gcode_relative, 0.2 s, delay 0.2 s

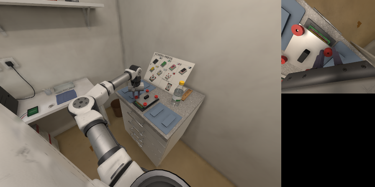R 720 326 61, 0 0 -100, -54 84 0, 26. Base. Camera 246 40 556, 68 36 -64, 46 -89 0

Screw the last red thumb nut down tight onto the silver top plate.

G91 G1 X0.1 Y0.0 Z-0.7 A-0.4 B-0.1 C3.9 S41.2
